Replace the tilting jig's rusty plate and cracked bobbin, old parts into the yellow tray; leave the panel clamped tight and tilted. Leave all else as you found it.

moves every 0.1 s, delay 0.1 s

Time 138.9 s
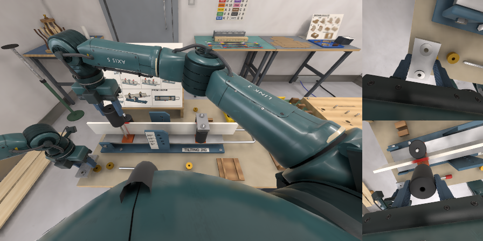C548 R438577330500600501600500499049e512531319 L403624301500600500600500499048e368534243 E485549

hold
R500501500
hold
hold
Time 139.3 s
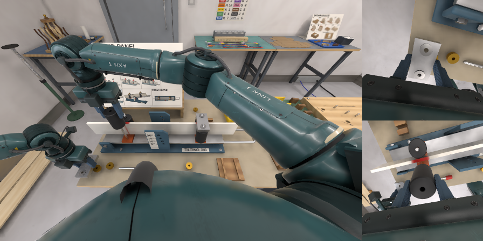C548 R438579330500600502600500499049e512532319 L403624301500600500600500499048e368534243 E485549

R500509500
R500520500
R500525500
R500526500
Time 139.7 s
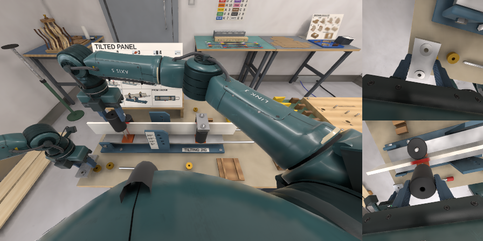C548 R438586330500600502600500499049e512535319 L403624301500600500600500499048e368534243 E485549

R500527500
R500527500
R500526500
R500525500
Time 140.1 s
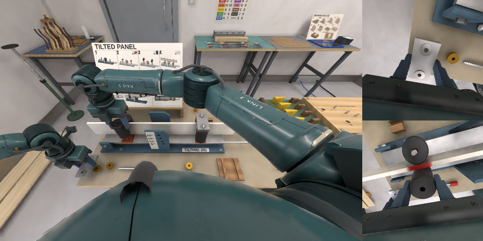C548 R438599330500600502600500499049e512541318 L403624301500600500600500499048e368534243 E485549

R500520499
R500514499
R500506500
hold
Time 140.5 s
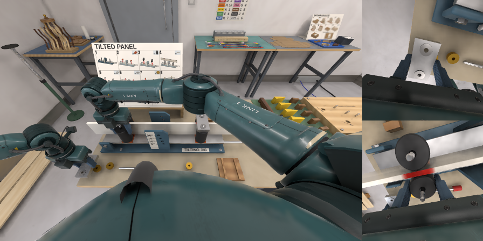C548 R438605330500600502600500499049e512545318 L403624301500600500600500499048e368534243 E485549

R500501500
hold
R500500500
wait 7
R500499500500500500515
R500500500
hold
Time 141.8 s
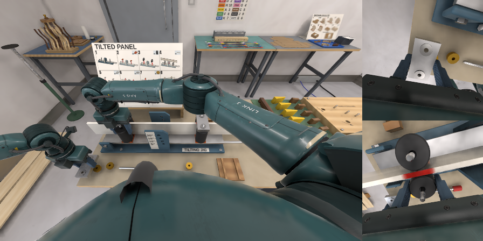C548 R438605330500600501600500499059e512545318 L403624301500600500600500499048e368534243 E485549

hold
hold
R500492500
R500480499
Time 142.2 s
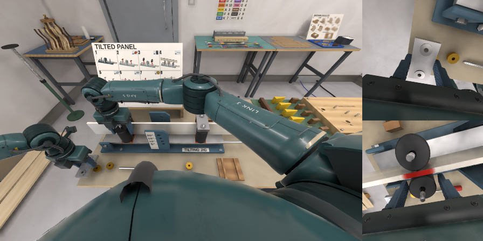C548 R438604330500600501600500499064e512544318 L403624301500600500600500499048e368534243 E485549

R500468500 L500491500
R501462500 L500479500
R506466502 L502466502
R513476504500500500496 L504456504
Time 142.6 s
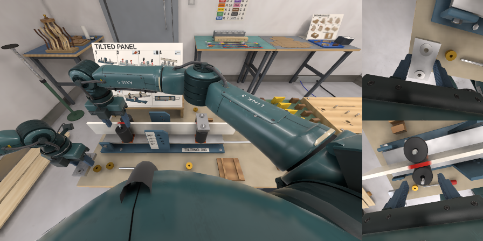C548 R439589331500600502600500499064e513536320 L403616301500600500600500499048e367532241 E485549

R525487509 L509454511
R536495514500500500494 L516458519
R544500518 L523464527e510483531
R548502518 L527470532e514482537
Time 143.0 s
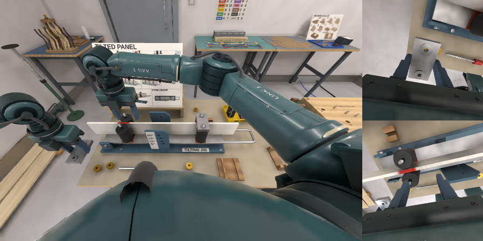C548 R453586336500600502600500499058e528535327 L409598309500600500600500499048e369526247 E485549

R549501518 L528474535e517485539
R550501518499500500495 L529478536e520488539
R550501519 L530482537e523489539
R550502519 L531485538
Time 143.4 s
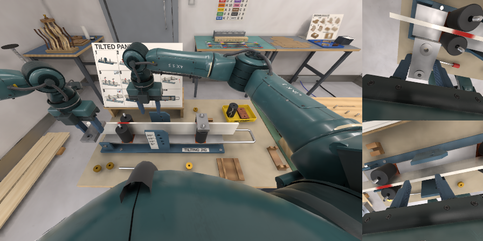C548 R475586344499600501600501499053e549536331 L422588325500600499600500499048e378520264 E485549

R550501519 L531489538
R550501518500500499495 L531494538
R550500518 L527497532
R549500519 L520498524
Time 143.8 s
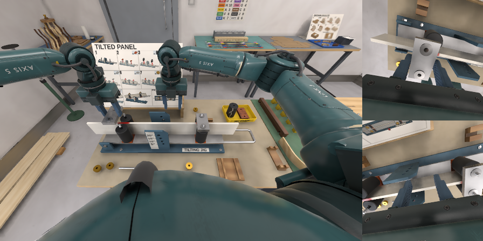C548 R497587352500600501600500499048e568537329 L435585340500600499600500499048e391519280 E485549

R550502519 L511499515
R549504518499500499496 L504499505
R543509516
R536514514
